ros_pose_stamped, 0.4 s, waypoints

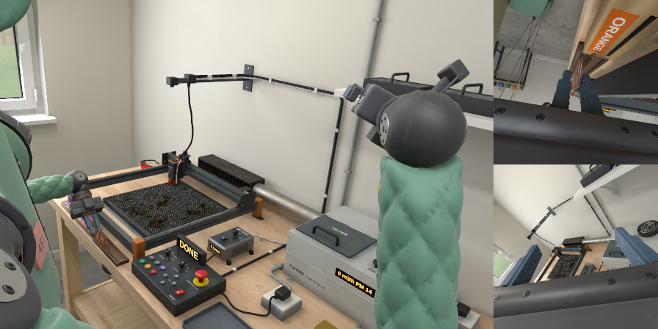R 670 -111 676, 59 80 -10, 72 -57 -40, 110. L 314 738 49, 19 -74 -64, 97 25 0, 15. Base. Camera 170 -541 790, 47 81 -35, 87 -48 8
right_pose: {position: {x: 0.6699, y: -0.1109, z: 0.6757}, orientation: {x: -0.716, y: -0.192, z: -0.522, w: 0.421}}
right_gripper: {position: 0.1100}
left_pose: {position: {x: 0.3141, y: 0.7378, z: 0.0493}, orientation: {x: 0.554, y: 0.717, z: -0.258, w: 0.335}}
left_gripper: {position: 0.0150}
base: {forward: 0.0000, left: 0.0000, turn_left: 0.000}

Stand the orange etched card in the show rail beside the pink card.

right_pose: {position: {x: 0.6701, y: -0.1110, z: 0.6756}, orientation: {x: -0.716, y: -0.192, z: -0.523, w: 0.422}}
left_pose: {position: {x: 0.3143, y: 0.7380, z: 0.0494}, orientation: {x: 0.554, y: 0.717, z: -0.259, w: 0.335}}
left_gripper: {position: 0.0000}
